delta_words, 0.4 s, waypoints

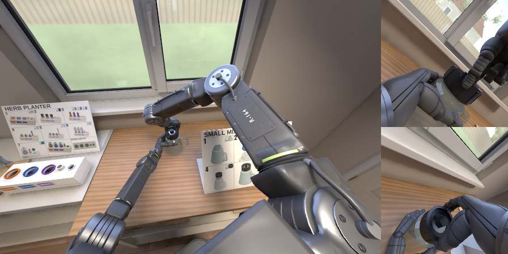R -98 480 487, -1 100 -1, 61 1 79, 63, tips 2 3 104, 22 79 106, 5 78 105, -8 36 47, -18 35 43. L -102 538 489, 87 6 49, 49 0 -87, 81, tips 13 9 103, 18 -83 105, 3 -85 107, -10 -87 103, -23 -88 85. Base. Head -29 43. Camera 1433, 0 68 74, 100 0 0

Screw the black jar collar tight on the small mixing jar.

R away 1 ccw 12 close 14t521529498i495486501m498488499r500500500l501499501 L right 2 down 1 away 1 tipaway 0 close 15t498465501i499527501m500516500r501508502l500500501 B500500500 E501500
